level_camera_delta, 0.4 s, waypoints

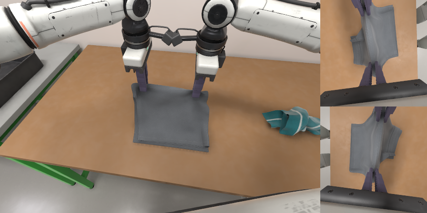R 122 367 352, 1 100 6, 16 -6 98, 9. L -57 366 382, 1 100 6, -16 6 -98, 12. Base. Head -9 52. Camera 1326, 0 78 62, 100 0 0

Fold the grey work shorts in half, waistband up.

R500435498516500497495 L499435497516500497495 B500500500
